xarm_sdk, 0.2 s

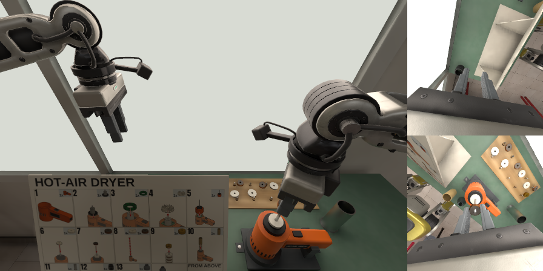R 328 -118 1052, -1 0 -100, 92 -39 -1, 23. L 400 260 1131, 0 0 -100, -97 -24 0, 28. Base. Head 9 37. Camera 125 14 1358, 79 13 -61, 16 -99 0
right.set_servo_cartesian([327.9, -118.4, 1052.0, -179.5, 0.3, 67.2])
right.set_gripper_position(178)
left.set_servo_cartesian([400.3, 259.7, 1131.3, -180.0, 0.1, -75.8])
left.set_gripper_position(219)
base.move(0.0, 0.0, 0.0)
head.move(9.3, 37.3)

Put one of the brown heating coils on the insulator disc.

right.set_servo_cartesian([327.9, -118.4, 1026.0, -179.6, 0.2, 67.3])
right.set_gripper_position(104)
left.set_servo_cartesian([400.4, 259.6, 1131.2, -180.0, 0.0, -75.9])
base.move(-0.1, 0.0, 0.0)
